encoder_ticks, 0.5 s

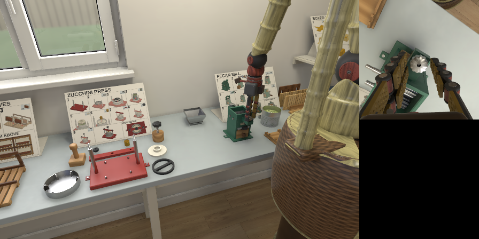R joints -14 7 45 109 0 18 154, 425 99 164, 1 0 -100, -64 77 0, 38. Torso joints 415. Base. Camera -458 631 690, 86 -18 -48, -22 -98 -4
1890,2129,2562,3291,2049,2251,3804,38,415,0,0,2048

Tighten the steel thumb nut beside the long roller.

1890,2129,2562,3289,2053,2255,3074,38,415,0,0,2048
